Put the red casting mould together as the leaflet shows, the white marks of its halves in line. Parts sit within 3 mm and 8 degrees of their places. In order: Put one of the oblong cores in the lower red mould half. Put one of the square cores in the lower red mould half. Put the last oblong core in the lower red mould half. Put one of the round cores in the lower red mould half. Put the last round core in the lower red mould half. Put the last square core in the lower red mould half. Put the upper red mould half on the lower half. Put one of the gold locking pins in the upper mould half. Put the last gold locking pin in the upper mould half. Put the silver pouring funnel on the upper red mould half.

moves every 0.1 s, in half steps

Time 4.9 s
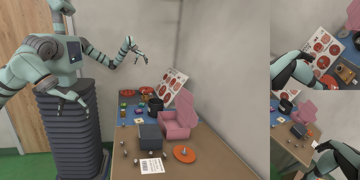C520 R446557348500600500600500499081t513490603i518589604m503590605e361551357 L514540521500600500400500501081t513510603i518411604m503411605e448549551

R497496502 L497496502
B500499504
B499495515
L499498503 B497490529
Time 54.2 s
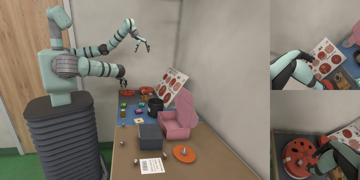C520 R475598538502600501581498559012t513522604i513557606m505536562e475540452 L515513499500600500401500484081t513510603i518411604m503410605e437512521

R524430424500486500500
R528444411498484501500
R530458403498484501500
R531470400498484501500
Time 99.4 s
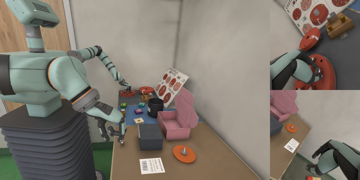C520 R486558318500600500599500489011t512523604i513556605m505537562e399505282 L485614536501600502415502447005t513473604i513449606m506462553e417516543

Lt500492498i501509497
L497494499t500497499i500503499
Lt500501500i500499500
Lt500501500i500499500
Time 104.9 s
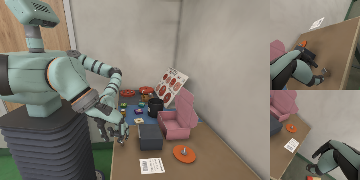C520 R486558318500600500599500489011t512523604i513556605m505537562e399504283 L485611379500600500407500536015t512480604i513441606m505464562e467549461

L498502497
L496508493
L495516496500498500500
L497522499t500498500i500505499
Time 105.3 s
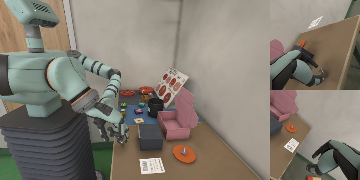C520 R486558318500600500599500489011t512523604i513556605m505537562e399504283 L485615378500600500406500535015t512480604i513441606m505464562e466550459

L498520501t500495500i500507499
L499512503i500506500
L498504504t500496500i500504500
Lt500496500i500504500
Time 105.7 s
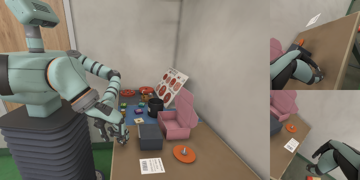C520 R486558318500600500599500489011t512523604i513556605m505537562e399504283 L485618378500600500406500535007t513475604i513447605m505464562e465553459

Lt500496500i500505500
Lt500496500i500505500
Lt500498499i500502499
Lt501494498i501506497m500500499
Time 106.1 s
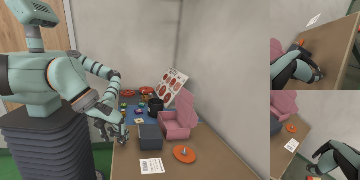C520 R485558318500600500599500489011t512523604i513556605m505537562e399504283 L485618378500600500406500535005t512474605i513449606m505464562e465553459

L499494503t501490497i502510496m501500497
L499482503t501489497
L498464505e510476501
L497446515500496500500m500500497
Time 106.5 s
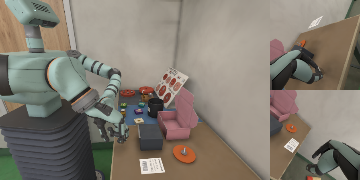C520 R486558318500600500599500489011t512523604i513556605m505537562e399504283 L485612379500600500406500535003t513473604i514450605m506464559e466550460

L498434529500490500500
L499434556502482499500i501510497m500500497
L498440582502472499500
L498454598500468500500m500500497e510464566
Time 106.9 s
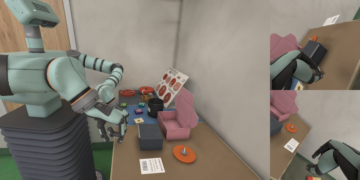C520 R486558318500600500599500489011t512523604i513556605m505537562e399504283 L485601390500600500402500522003t513473604i513450605m506464556e469543469

L497468605500466500500
L497480609501464502500
L497488609501462502500
L497494609503462501500m500499499
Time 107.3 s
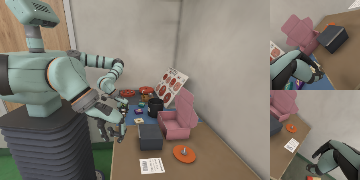C520 R486558318500600500599500489011t512523604i513556605m505537562e399504283 L484596416500600499400500492003t513473604i513450605m506464554e469537486

L498496611503464501500
L499498613503464501500
L497498612503464501500
L497498612501464502500
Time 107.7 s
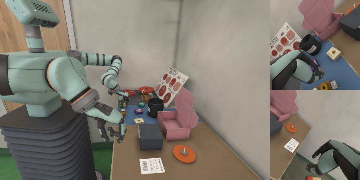C520 R486558318500600500599500489011t512523604i513556605m505537562e399504282 L484595440500600500406500466004t513473604i513450605m506463553e464532502

L497500612500462500500
L497500612502462499500
L497498612503464501500
L497498609503464501500
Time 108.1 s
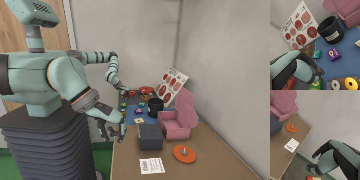C520 R486558318500600500599500489011t512523604i513556605m505537562e399504283 L484596462500600500417500444004t513473604i513450605m506463553e454528519

L497498609503464501500
L497498609500464500500
L497498609500464500500
L497498609503464501500
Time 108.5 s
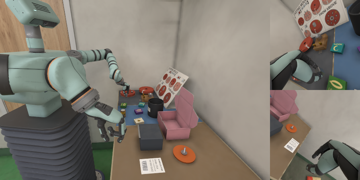C520 R486558318500600500599500489011t512523604i513556605m505537562e399504283 L484596489500600500439500421004t513473604i513450605m506463553e441522531

L496498608503464501500
L498496607502464499500
L498496607500464500500
L496496608500466500500
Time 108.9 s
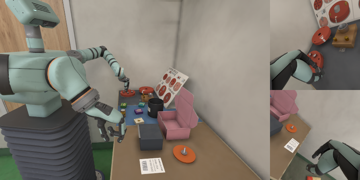C520 R486558318500600500599500489011t512523604i513556605m505537562e399504283 L484596510500600500460500408004t513473604i513450605m506463553e430517538

L496496608502466499500
L498498607502464499500
L498498607502464499500
L498500607500466500500
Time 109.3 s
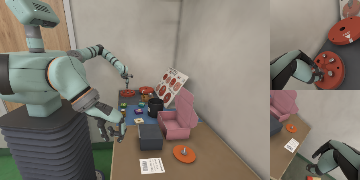C520 R486558318500600500599500489011t512523604i513556605m505537562e399504283 L483596538500600500489500401004t513473604i513450605m506463553e423514541

L497504605500468500500
L497516596502474499500
L497526580502482499500
L496538555503490501500e518516495
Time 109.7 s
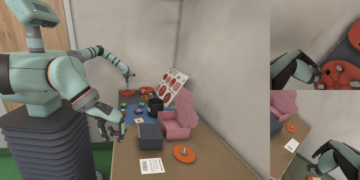C520 R486558318500600500599500489011t512523604i513556605m505537562e399504283 L483601558500600499507499400004t513473604i513450605m506463553e422516541

L498544529e524522493
L500538512502500499500
L498528501
L498514497
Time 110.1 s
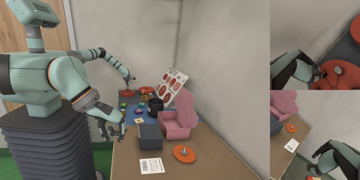C520 R486558318500600500599500489011t512523604i513556605m505537562e399504283 L483610560499600500508500400004t513473604i513450605m506463553e425520540

L497500499
hold
hold
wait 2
L498496497
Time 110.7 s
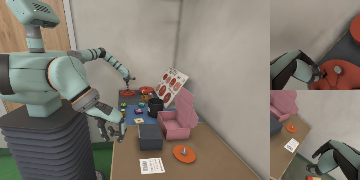C520 R486558318500600500599500489011t512523604i513556605m505537562e399504283 L483610560500600500508500400004t513473604i513450605m506463553e426520540

L497496495
hold
hold
L497498499500498500500
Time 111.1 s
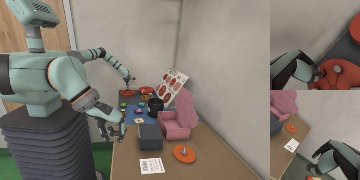C520 R486558318500600500599500489011t512523604i513556605m505537562e399504283 L483610560500600500508500400004t513473604i513450605m506463553e426520540

L497500499
L497502499502498499500
L499504498
L499504498
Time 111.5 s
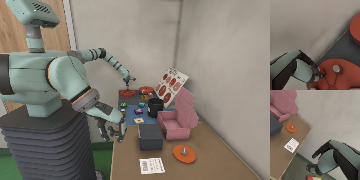C520 R486558318500600500599500489011t512523604i513556605m505537562e399504283 L483611560500600501509501400004t513473604i513450605m506463553e426521540

L497504499
L497506499
L497506499
L499508498
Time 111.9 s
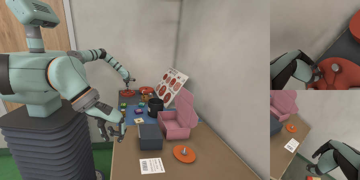C520 R486558318500600500599500489011t512523604i513556605m505537562e399504283 L483613560500600501509501400004t513473604i513450605m506463553e427522540

L499506498
hold
L497498499
hold
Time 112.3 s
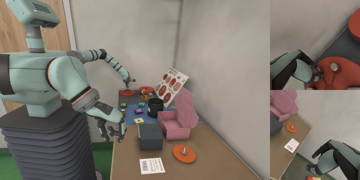C520 R486558318500600500599500489011t512523604i513556605m505537562e399504283 L483614560500600501509501400004t513473604i513450605m506463553e427523539

hold
L499496498t501495499i501505499
Lt499500500i500501500
Lt500501500i500499500
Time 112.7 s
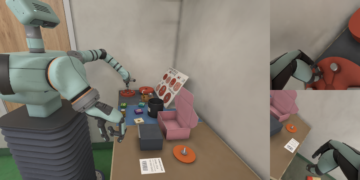C520 R486558318500600500599500489011t512523604i513556605m505537562e399504283 L483614560500600501509501400005t513473604i513449606m506463553e427523539

L497496499t500502500i500499500
Lt500502500i500498500
Lt500503500i500498500
Lt500504500i500495499m500500502
Lm500501506
Lm500500505
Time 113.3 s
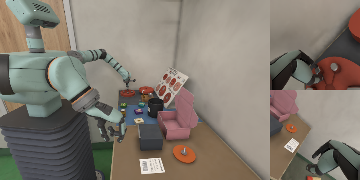C520 R486558318500600500599500489011t512523604i513556605m505537562e399504283 L483614560500600501509501400011t512478604i513444605m506463555e427523539

L499494498t501502500i500498500m500500505
L499484498t501507500i500493500m499500504
L500472500t500512500i499488500
L510460497499502498500t500517500i500484500
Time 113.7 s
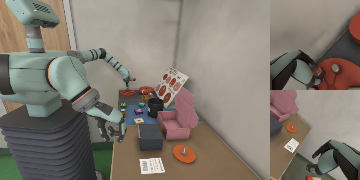C520 R486558318500600500599500489011t512523604i513556605m505537562e399504283 L483611560500600501509501400020t513483605i513437605m505463561e426521540

L524454489500506500500t500519500i500482500m500500501
L549460481500510500500t500517500i500484500
L573470475498512501500
L585480468498514501500m500500501
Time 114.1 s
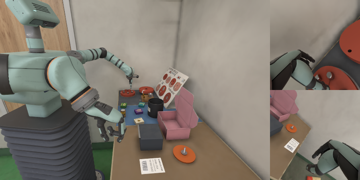C520 R485558318500600500599500489011t512523604i513556605m505537562e399504283 L494603556500600500503500400051t513503605i512417605m505463562e430521538

L587486467500516500500t500502500
L588486469501516497500
L584486471501514497500
L576488471499512498500
